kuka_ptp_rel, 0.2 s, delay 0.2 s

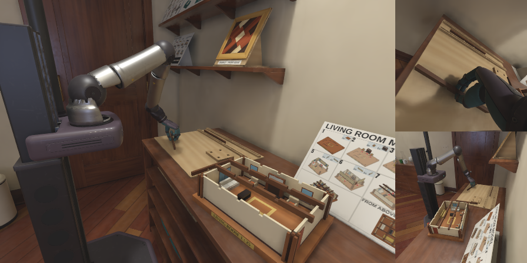R joints -16 66 38 100 74 -59 -44, 476 289 31, 0 0 -100, 96 -27 0, 10, tips 15 34 125, 23 59 126, 6 59 126, -10 40 66, -21 39 59. Torso joints 694. Base. Camera 71 -766 460, 46 83 -32, 88 -48 2

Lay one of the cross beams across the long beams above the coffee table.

PTP_REL {A1 0.01, A2 -0.02, A3 -0.03, A4 0.07, A5 -0.04, A6 0.02, A7 0.07}
GRIP(0.0)
SET_thumb({thumb_x 0.9, thumb_y 3.4, thumb_z -2.4})
SET_index({index_x -0.6, index_y 1.0, index_z -1.3})
SET_middle({middle_x 0.1, middle_y 1.6, middle_z -1.3})
SET_ring({ring_x 0.0, ring_y 1.0, ring_z -1.1})
SET_little({little_x 0.1, little_y -0.6, little_z -1.1})
